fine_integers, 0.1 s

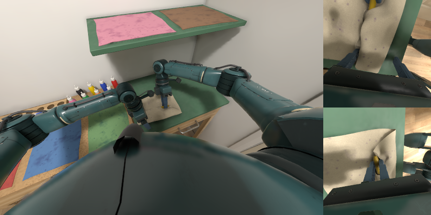R 453 -116 822, -43 -1 -90, -89 -19 42, 13. L 393 3 818, -1 -22 -98, -98 -17 5, 98. Base. Head -13 54. Camera 100 -16 1309, 57 -13 -81, -22 -97 0
45327,-11555,82211,21713,-17927,-4827,1312,39349,346,81849,22677,-19051,1984,9799,0,0,0,-2257,9454

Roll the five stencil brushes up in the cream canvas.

45510,-12110,82210,21697,-17928,-4844,980,39346,357,81676,22651,-19017,1914,9806,0,0,-2,-2257,9454
